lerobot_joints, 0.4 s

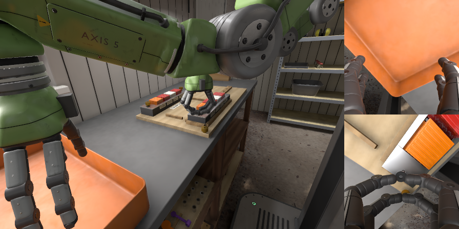R joints -51 7 36 59 135 128 -34, 377 164 917, 0 0 -100, -78 -63 0, 12, tips 19 -15 131, 18 14 131, -18 7 130, -18 -5 130. L joints 50 36 -4 78 124 143 -140, 412 598 967, 0 0 -100, 83 -56 0, 126, tips 18 74 147, 18 -74 147, -18 -74 147, -18 74 147. Torso joints 822. Base. Camera 156 652 1152, 52 -75 -40, -83 -55 -6
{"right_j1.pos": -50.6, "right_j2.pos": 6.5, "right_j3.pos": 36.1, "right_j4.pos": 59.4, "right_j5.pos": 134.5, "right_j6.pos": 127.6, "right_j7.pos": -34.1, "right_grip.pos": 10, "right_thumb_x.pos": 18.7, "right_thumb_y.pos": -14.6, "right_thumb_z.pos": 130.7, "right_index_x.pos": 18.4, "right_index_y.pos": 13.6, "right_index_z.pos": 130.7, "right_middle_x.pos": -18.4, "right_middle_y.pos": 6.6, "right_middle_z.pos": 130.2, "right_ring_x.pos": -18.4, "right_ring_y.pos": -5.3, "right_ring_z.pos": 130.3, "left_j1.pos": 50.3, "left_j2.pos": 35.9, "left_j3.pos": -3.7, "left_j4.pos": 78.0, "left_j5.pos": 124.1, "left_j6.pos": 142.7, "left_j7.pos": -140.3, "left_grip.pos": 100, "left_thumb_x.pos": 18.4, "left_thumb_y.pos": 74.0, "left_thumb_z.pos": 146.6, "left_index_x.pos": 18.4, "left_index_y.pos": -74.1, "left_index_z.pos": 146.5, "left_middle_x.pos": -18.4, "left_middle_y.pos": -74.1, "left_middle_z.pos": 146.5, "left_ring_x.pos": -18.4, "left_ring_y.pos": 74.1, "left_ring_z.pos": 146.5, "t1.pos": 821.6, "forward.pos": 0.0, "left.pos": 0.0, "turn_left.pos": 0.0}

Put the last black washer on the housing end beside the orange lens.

{"right_j1.pos": -50.0, "right_j2.pos": 5.8, "right_j3.pos": 35.4, "right_j4.pos": 60.0, "right_j5.pos": 135.4, "right_j6.pos": 126.3, "right_j7.pos": -33.8, "right_grip.pos": 0, "right_thumb_x.pos": 18.6, "right_thumb_y.pos": -11.0, "right_thumb_z.pos": 128.6, "right_index_x.pos": 18.4, "right_index_y.pos": 7.4, "right_index_z.pos": 127.4, "right_middle_x.pos": -18.4, "right_middle_y.pos": 1.3, "right_middle_z.pos": 127.3, "right_ring_x.pos": -18.4, "right_ring_y.pos": -0.4, "right_ring_z.pos": 127.4, "left_j1.pos": 50.3, "left_j2.pos": 36.0, "left_j3.pos": -3.8, "left_j4.pos": 77.9, "left_j5.pos": 124.2, "left_j6.pos": 142.5, "left_j7.pos": -140.2, "left_grip.pos": 100, "left_thumb_x.pos": 18.4, "left_thumb_y.pos": 74.0, "left_thumb_z.pos": 146.6, "left_index_x.pos": 18.4, "left_index_y.pos": -74.1, "left_index_z.pos": 146.5, "left_middle_x.pos": -18.4, "left_middle_y.pos": -74.1, "left_middle_z.pos": 146.5, "left_ring_x.pos": -18.4, "left_ring_y.pos": 74.1, "left_ring_z.pos": 146.5, "t1.pos": 821.6, "forward.pos": 0.0, "left.pos": 0.1, "turn_left.pos": 0.0}
